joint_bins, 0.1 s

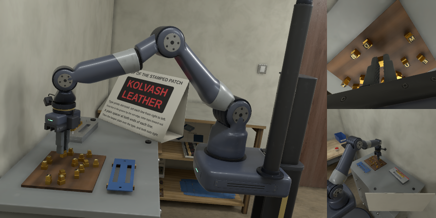R joints -19 56 52 0 71 40, 638 191 1008, 0 0 -100, -37 -93 0, 11. Torso joints 587. Base. Camera 377 1059 1379, -5 -97 -23, -99 2 11

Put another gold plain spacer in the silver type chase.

131 126 127 128 131 111 17 128 128 128 128
